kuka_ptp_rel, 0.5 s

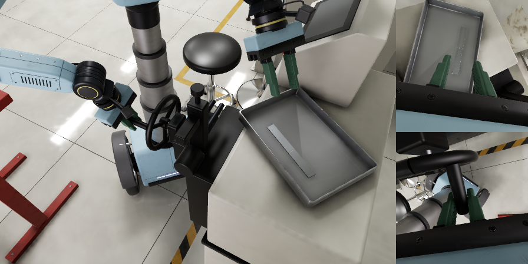R joints 70 45 -105 115 -109 53 -150, 333 -111 274, -3 33 -94, 68 -68 -26, 19. L joints 101 48 -104 116 -125 75 86, 523 221 503, 62 11 -78, 18 -98 1, 38. Torso joints 394. Camera 908 -78 964, -57 16 -81, 29 96 -2

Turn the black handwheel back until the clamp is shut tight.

R: PTP_REL {A1 -2.97, A2 -0.99, A3 -0.92, A4 -6.01, A5 0.08, A6 -3.49, A7 -4.53}
R: GRIP(13.0)
L: PTP_REL {A1 -0.01, A2 -0.06, A3 -0.01, A4 -0.07, A5 0.01, A6 0.00, A7 -0.01}
